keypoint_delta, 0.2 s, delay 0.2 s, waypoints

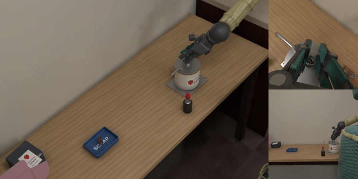R 155 1320 1436, -62 76 20, 32 0 95, 20. Base. Camera 1502, -5 73 68, 100 7 0

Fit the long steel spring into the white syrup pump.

R501504500502500509496500490 B500500500
